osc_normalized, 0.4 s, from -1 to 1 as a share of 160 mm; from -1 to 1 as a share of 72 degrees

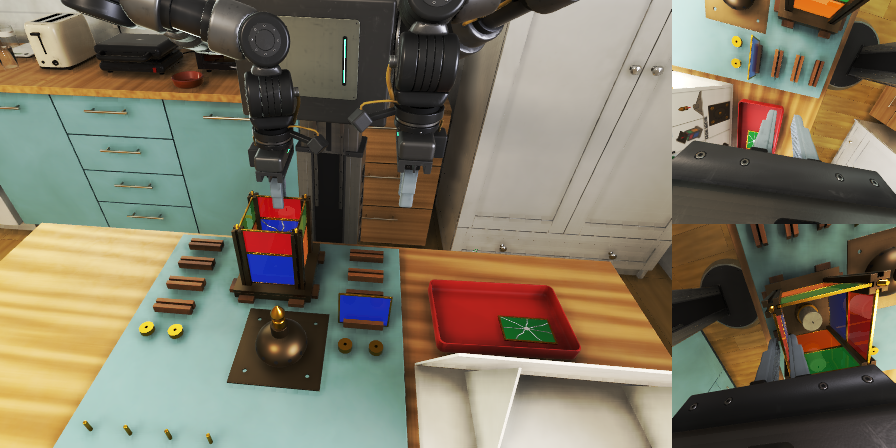R 407 0 164, 0 0 -100, 100 10 0, 13. L 460 238 244, 0 -1 -100, -100 -9 0, 22. Base. Camera 1005 224 610, -77 -14 -63, -19 98 1

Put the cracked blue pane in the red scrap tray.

[0.000, 0.000, 0.000, 0.000, 0.000, 0.000, 1.00, 0.000, 0.000, 0.000, 0.000, 0.000, 0.000, 0.60, 0.000, 0.000, 0.000]
